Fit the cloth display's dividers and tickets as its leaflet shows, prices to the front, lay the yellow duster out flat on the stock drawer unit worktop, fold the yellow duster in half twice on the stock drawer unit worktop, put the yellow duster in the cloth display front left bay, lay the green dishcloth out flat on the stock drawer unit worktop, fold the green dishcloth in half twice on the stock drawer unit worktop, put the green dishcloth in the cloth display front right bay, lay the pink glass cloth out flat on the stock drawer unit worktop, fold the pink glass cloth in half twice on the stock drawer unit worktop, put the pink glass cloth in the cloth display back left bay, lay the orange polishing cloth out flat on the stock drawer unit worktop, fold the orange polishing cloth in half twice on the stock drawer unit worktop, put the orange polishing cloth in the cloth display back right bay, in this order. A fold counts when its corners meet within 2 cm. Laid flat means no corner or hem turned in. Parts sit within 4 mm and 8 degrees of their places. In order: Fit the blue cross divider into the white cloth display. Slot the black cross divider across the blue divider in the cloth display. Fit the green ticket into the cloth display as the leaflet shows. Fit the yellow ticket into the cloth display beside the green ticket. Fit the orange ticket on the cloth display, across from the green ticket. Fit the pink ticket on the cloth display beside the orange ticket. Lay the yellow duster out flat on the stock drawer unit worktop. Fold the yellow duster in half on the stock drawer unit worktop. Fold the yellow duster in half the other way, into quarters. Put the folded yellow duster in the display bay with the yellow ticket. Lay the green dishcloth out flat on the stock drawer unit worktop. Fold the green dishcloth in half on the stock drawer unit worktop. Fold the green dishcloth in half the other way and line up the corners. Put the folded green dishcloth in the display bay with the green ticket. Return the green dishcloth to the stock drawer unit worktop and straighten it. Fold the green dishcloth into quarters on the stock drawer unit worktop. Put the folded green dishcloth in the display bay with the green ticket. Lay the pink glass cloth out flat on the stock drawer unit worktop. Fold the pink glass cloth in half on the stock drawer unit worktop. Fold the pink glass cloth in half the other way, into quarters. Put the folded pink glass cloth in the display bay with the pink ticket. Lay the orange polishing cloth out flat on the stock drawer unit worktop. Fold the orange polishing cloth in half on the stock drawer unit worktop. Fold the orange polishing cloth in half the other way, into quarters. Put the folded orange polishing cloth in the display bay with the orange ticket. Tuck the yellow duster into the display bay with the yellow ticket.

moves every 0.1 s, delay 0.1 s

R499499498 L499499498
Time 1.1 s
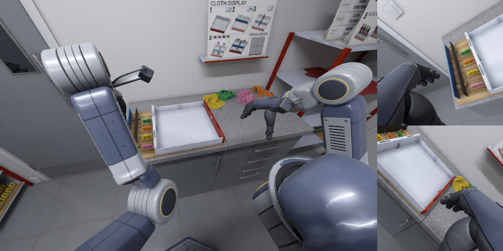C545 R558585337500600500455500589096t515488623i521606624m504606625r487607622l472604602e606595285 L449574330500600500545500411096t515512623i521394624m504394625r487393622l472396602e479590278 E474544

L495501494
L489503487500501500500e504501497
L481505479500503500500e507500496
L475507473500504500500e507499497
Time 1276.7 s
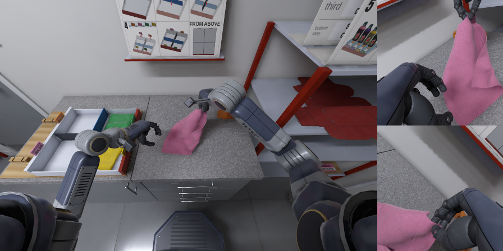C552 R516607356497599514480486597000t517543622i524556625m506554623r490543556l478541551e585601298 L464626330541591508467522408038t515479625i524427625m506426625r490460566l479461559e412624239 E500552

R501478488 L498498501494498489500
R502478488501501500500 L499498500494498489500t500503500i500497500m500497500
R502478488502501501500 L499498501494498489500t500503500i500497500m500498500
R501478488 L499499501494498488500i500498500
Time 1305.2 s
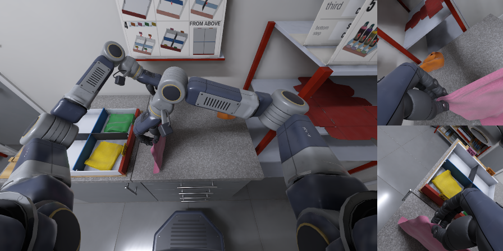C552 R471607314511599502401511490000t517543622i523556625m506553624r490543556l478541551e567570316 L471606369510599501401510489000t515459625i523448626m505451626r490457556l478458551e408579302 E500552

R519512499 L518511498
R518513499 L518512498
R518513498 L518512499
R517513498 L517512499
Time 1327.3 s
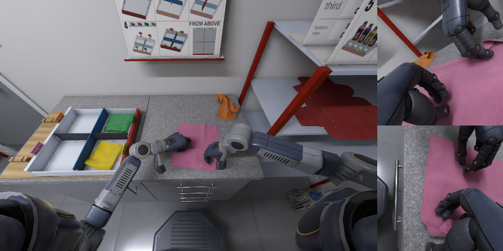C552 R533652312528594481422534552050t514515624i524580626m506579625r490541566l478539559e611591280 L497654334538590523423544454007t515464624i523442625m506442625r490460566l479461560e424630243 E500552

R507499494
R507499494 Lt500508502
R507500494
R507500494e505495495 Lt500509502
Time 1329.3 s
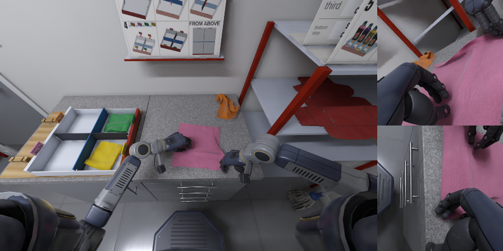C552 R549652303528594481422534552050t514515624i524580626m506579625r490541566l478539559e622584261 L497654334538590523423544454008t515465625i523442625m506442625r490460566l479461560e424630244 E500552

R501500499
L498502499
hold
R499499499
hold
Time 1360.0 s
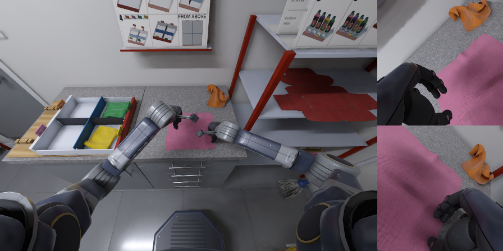C552 R531655351500600501492499600032t515524624i524570625m506570625r490540566l479539559e602599285 L486630354501600506488506401027t515474624i523432625m506432625r490460566l479461560e428619283 E500552

hold
R500501499
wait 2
R500498500 L497500504
R500494500 L495501510
R500488500 L493503516
R500484500 L492504519
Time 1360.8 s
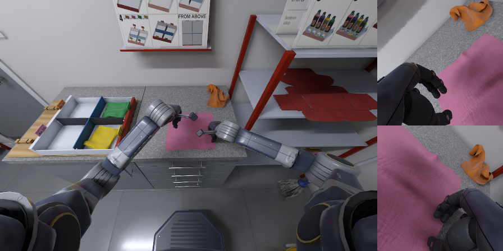C552 R531654351500600501492499600032t515524625i524570625m506570625r490540566l479539559e602598285 L485630357501600506488506401027t515474624i523432625m506432625r490460566l479461560e427618284 E500552

R500483500 L491503520499499500500
R500484501 L491502519
R500486507 L493503517
R499488515501500500500t500501500e497490512 L495503515
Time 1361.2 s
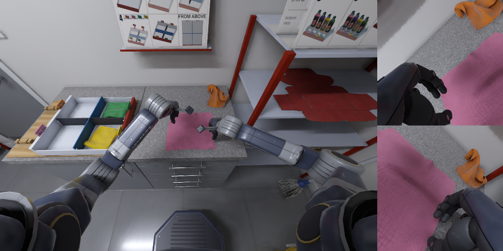C552 R531647352500600501492499600032t515524625i524570625m506570625r490540566l479539559e602596287 L481632366501600505489505401027t515474624i523432625m506432625r490460566l479461560e427615287 E500552

R499489519i500499500m500499500e496489513 L496504513500500500500
R500490520501500500500m500500501e495491512 L497504513500499500500
R500490521m500499500e494492511 L497503512500499500500
R500490520501500500500t500501500e494492511 L497503512
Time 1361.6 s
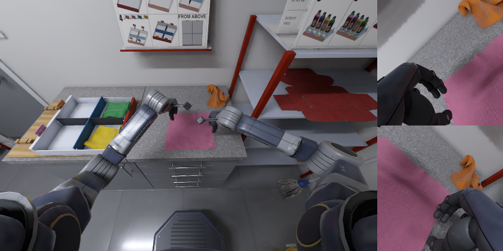C552 R531643360500600502492498600030t515524625i524570625m506570625r490540566l479539559e601592291 L480634371500600504490504401027t515474624i523432625m506432625r490460566l479461560e427614289 E500552

R501490520i500499500m500499500 L497503512500500500500
R501491520501500500500m500499500 L497503512
R500495520 L497504512499499500500
R500499521 L498505513
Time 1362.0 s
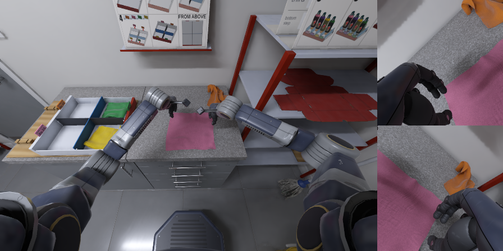C552 R531639369500600503492497600029t516525625i524569625m506569625r490540566l479539559e598589295 L479636377500600504490504401027t515474624i523432625m506432625r490460566l479461560e428612292 E500552

R500502522 L499506514
R500504522e488495512 L499506514500499500500
R499505521500501500500 L498506514
R499504521 L499506513
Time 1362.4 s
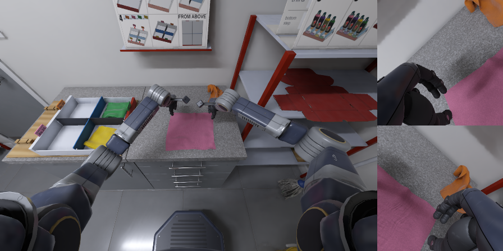C552 R531640379500600503492497600028t516525625i524568625m506569625r490540566l479539559e594587300 L478638383500600502491502400027t515474624i523432625m506432625r490460566l479461560e430609295 E500552

R500504522 L498506513
R500504521 L498505513500499500500
R500503516500501500500 L499504510
R500502510 L499503506
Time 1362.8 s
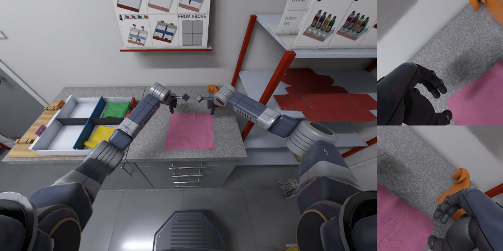C552 R531642389500600502493498600028t516525625i524568625m506569625r490540566l479539559e588587304 L477641390500600502492502400027t515474624i523432625m506432625r490460566l479461560e432606298 E500552

R500500504 L500501502
hold
hold
hold
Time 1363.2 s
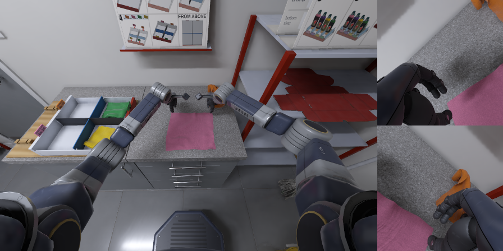C552 R531643392500600502494498600028t516525625i524568625m506569625r490540566l479539559e585586305 L477642392500600502492502400027t515474624i523432625m506432625r490460566l479461560e433606299 E500552

hold
R499502501 L500502500
R500505502500501500500t499500500 L500505502500499500500t500501500i500499500m500499500e501495504
R500507503 L500507503
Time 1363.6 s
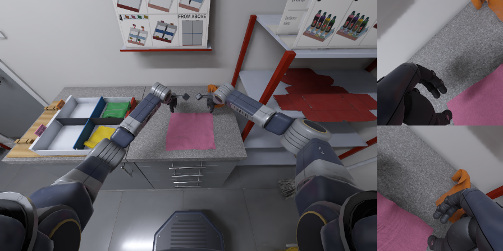C552 R531644393500600502495498600028t515525625i524568625m506569625r490540566l479539559e584587306 L477644392500600502493502400028t515475624i523432625m506432625r490460566l479461560e433605299 E500552

R500509504500501500500t500499500i500501500m500501500 L500508503499499500500
R500510504500502500500 L502509503499498500500
R500510504 L502509504
R500510503500501500500e492500504 L501510503
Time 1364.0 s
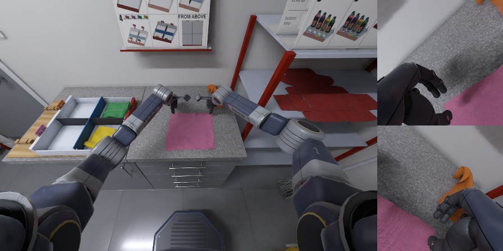C552 R531648395500600502496498600030t515524625i524569625m506569625r490540566l479539559e582588306 L478648394500600501495501400029t515475624i523431625m506431625r490460566l479461560e434604300 E500552

R500510502 L500510502500499500500
R500510500 L500511500
R500511499 L500510499
R500508499 L500508498
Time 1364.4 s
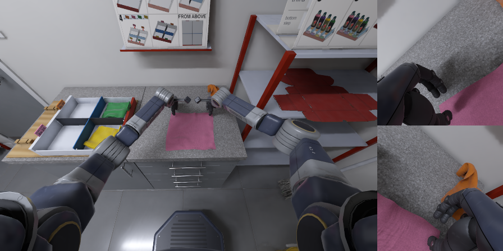C552 R531654396500600501497499600030t515524625i524569625m506570625r490540566l479539559e580589307 L478653395500600500496500400029t515475624i523431625m506431625r490460566l479461560e436605300 E500552

R500505498 L500505498
L500503499
hold
R500499499
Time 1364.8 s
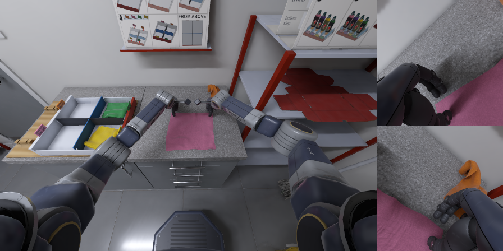C552 R531655396500600501497499600030t515524625i524569625m506570625r490540566l479539559e579590306 L478655395500600501496501400029t515475624i523431625m506431625r490460566l479461560e437605300 E500552

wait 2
R500500499 L499500498
R500502499 L499502498
R500503498 L500503499
R500504498t500503500i500497500m500497500 L500503499t500498500i500503500m500503500
Rt500506499i500498500m500497499 L500503499t501495499i500502500m500503499l500500499
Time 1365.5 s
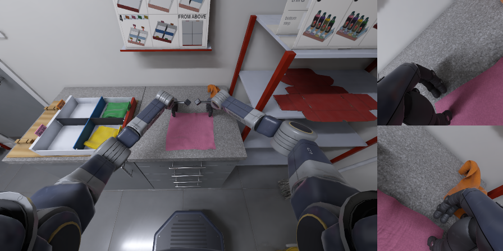C552 R531655396500600502497498600030t515524624i524569625m506570625r490540566l479539559e579590307 L478656395500600501496501400029t515475624i523431625m506431625r490460566l479461560e437605300 E500552

R500503499t500503500i500498500m500497500 L500504499t500498500i500502500m500502500l501500500
Rt500507498i500497499m500497499 Lt501494499i500502499m500503499r500500499l500500499
Rt500501500i500497500m500498500 Lt501489498i500505499m500505498r500500497l500500497
Rt500502500i500499500m500499500 Lt502484496i499507498m500508497l500500497
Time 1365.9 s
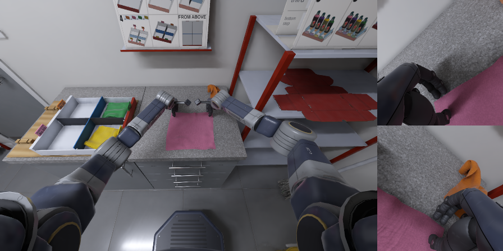C552 R531656397500600501497499600021t515529623i524566625m506565625r490540566l479539559e579590307 L478656396500600501496501400022t514471623i523434625m506435625r490460565l479461559e437605301 E500552

Rt501507499i499497499m500497499r500500498l500500498 Lt502484495i499507498m500507497r500500497
R500503499t502515496i499493498m500493498r500500497 Li499506499m500506499r500500497l501499498
Rt502517495i499492498m500492497r500500497l500500497 L499502499t501494498i500505499l501499498
Rt501512496i499493499m499494498r500500497 Lm499503500r500500497l501499498
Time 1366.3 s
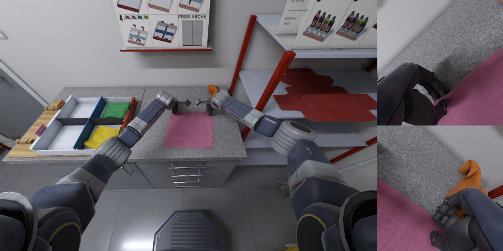C552 R531656397500600501497499600007t516539621i523560624m506560623r490540564l479539558e579590307 L478656396500600501496501400000t516456619i523441623m506442622r490460561l479460556e437605300 E500552

Rm499496499r500500497l501501497 L500503498500500500500t500497500i500503500l500500498
R500502498t500502500i500498500r500500497 Lt499501501i500501500m500501500r500499497l500500498
Rt500499501i500499500m500499501r500500497l501501498 Lt499504502i500500501m500499501l500500498
R500503498t499497502m501500501r500501497l500500498 L500504498t499505502r500499498l500499498
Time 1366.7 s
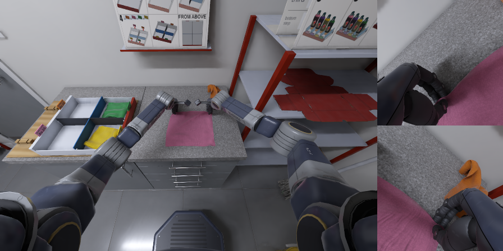C552 R531656397500600502497498600000t516543621i523558624m505558623r490540560l479540554e579590307 L478656396500600502496502400000t516457621i523442623m506443623r490459558l479460553e437606300 E500552

Rt499496502i501500501l500500498 Lt499505502i500499501m500498501r499499499l500499499
R499504498t499495502i501501501m500501501l500501499 Lt499505502i501498501r500499501l500500501
Rt499496502m500500501r499501500l500501500 Lt500503502m500500501r500500502l500501503
Rr500501501l500500501 Lt500499500i500501500m500502500l500501502
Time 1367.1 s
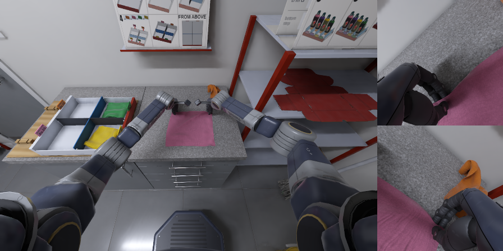C552 R531656397500600502497498600001t516541622i523557624m506558624r490541558l479540552e579591307 L478656396500600502496502400002t516460622i523443624m506442624r490458557l478459552e437606300 E500552

R500504498t500498501i500500501m500499500r500500502l500499502 Lt501494498i499503499m500505498r500499500l500499500
Rt501504499i499496500m500496499 Lt501489496i499506498m500507497r500499498l500499498
Rt501511496i499493498m500493497r500501500l500501500 Lt501489496
Rt502513495i499492497m500492496r500501498l500501498 Li499506499r499499498
R500504497 Lt501489496m500505498l500499499
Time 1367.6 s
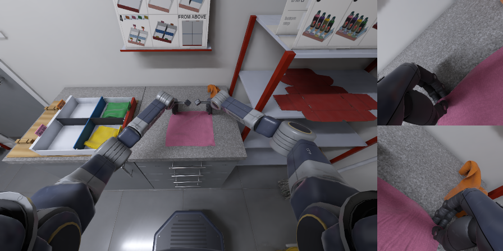C552 R531656397500600502497498600000t516542622i523556625m507557624r490542559l478541553e579590307 L478656396500600502496502400000t516458622i523443624m506445623r490457557l478459552e437606300 E500552

R500503497r499501497l500501498 Li499507498m500506498
Lt501488496r500500499
R500504498t501513495m499492496 Lt501488495i499507498m499506498
L499504497t501487495
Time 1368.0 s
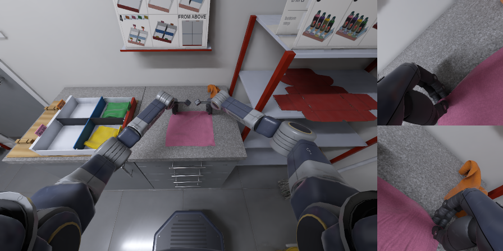C552 R531656397500600502497498600000t516542622i523556625m507557624r490543556l478542551e579591307 L478656396500600502496502400000t516458622i523444624m506446624r490457556l478458551e437606300 E500552

Li499508498
Lm500506497
Li499508497
Lt501486494
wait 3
R500500497 L499501496
R501497496 L499498496500501500500
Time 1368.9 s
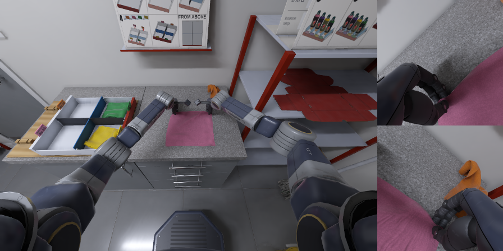C552 R531656397500600502497498600000t516542622i524556625m507557624r489543556l478542551e579590307 L478656396500600501496501400000t517458622i524444625m506447623r490457556l478458551e437606300 E500552

R501492496501500500500 L499493496501501500500i498508497
R500487496502499500500 L499487495502501500500
R500485495502499500500 L499485493503501500500
R500486494503499500500 L499486492503501500500
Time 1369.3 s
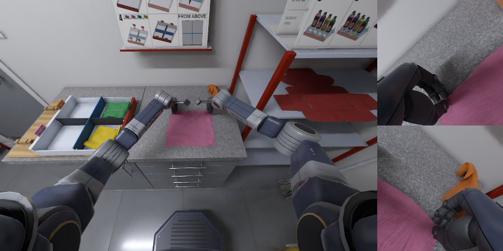C552 R531651395500600504496496600000t516542622i524556625m507557624r489543556l478542551e582590305 L478652394500600504494504400000t517458622i523444625m506447623r490457556l478458551e434607298 E500552

R500487493503499500500 L499488493503501500500
R499488492503499500500 L499488493503501500500
R500488492503500500500 L499488492503501500500
R500489492503500500500 L499489492502501500500
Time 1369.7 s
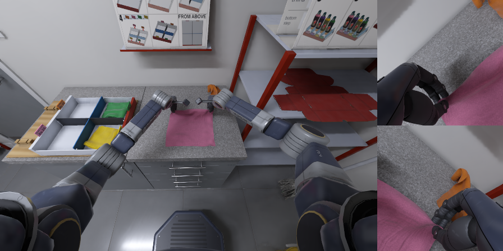C552 R531647393500600508495492600000t516542622i524556625m507557624r489543556l478542551e585590304 L477647391500600509493509401000t517458622i523444625m506447623r490457556l478458551e432609296 E500552

R500491493502499500500e506496498 L499491493502501499500
R500494495501499500500 L500493495
R500496497 L500497498501500500500
L500499499
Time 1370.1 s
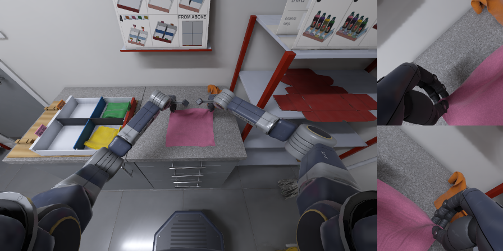C552 R531644391500599511494489599000t516542622i524556625m507557624r489543556l478542551e589589302 L477644390501599511492511401000t517458622i523444625m506447623r490457556l478458551e431611293 E500552

hold
hold
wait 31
R500496495502500500500 L499495496501500500500
R500491491503499500500 L498490492503501500500
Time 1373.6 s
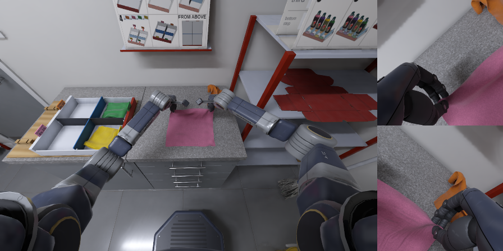C552 R531643391500599511494489599000t516542622i524556625m507557624r489543556l478542551e589589301 L477644389501599512492512401000t517458622i523444625m506447623r490457556l478458551e430611293 E500552

R500487487504498500500 L498485487504502500500
R499485484505498500500 L498481485505502499500
R500485481505498500500 L498482483505502499500
R500486481505498500500 L498484481505501500500e492508488
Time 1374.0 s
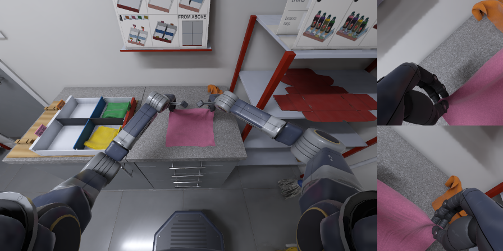C552 R531639386499599517492483598000t516542622i524556625m507557624r489543556l478542551e593590298 L477638385502598517490517402000t517458622i523444625m506447623r490457556l478458551e428614289 E500552

R499488479504499501500e512502489 L499487479505501500500e492509486
R499490477504499501500e512503488 L499490478505501499500
R499491477505499500500e510506486 L499491477504501499500
R499492476504499500500e508508486 L498492476504501499500
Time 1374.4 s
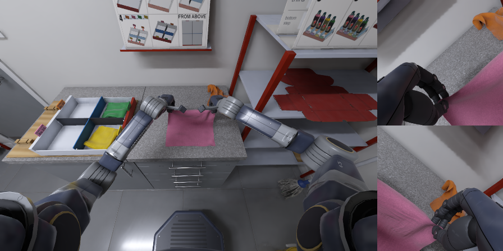C552 R531633376498597525490475596000t516542622i524556625m507557624r489543556l478542551e600593291 L476631376503597526488526404000t517458622i523444625m506447623r490457556l478458551e425619280 E500552

R499497476504499500500e508509485 L498497476504501500500
R499503476504499501500e507512483 L499503476504501500500
R500506476504499501500e506513481 L499505477504501499500
R500506476504499500500 L499506477504501499500
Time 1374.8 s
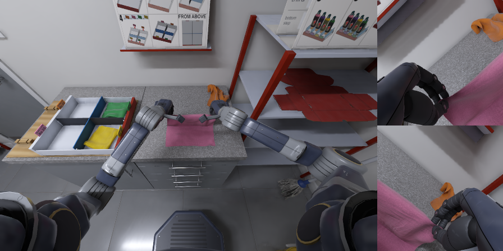C552 R531632367496595531489469594000t516542622i524556625m507557624r489543556l478542551e604598283 L476631366504595532487532406000t517458622i523444625m506447623r490457556l478458551e426626268 E500552

R499507476504499500500 L499507476504501500500
R499508477504499500500 L498509477504501500500
R500512480503499500500 L499512479503501499500
R500516482503500501500 L499516482503501499500
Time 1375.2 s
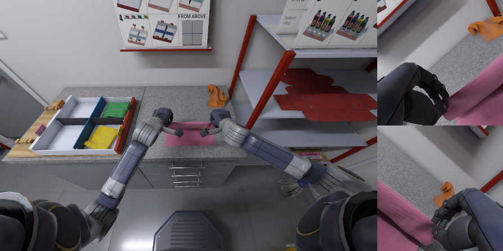C552 R531635357496593537488463592000t516542622i524556625m507557624r489543556l478542551e605604273 L475634357506592538486538409000t517458622i523444625m506447623r490457556l478458551e434632250 E500552

R500517483503500501500e500512478 L499518483503501500500
R500516484503499500500e501509479 L500516484503501500500
R500513487503499500500e500507483 L500512487503500499500
R499509491 L499509491502500500500
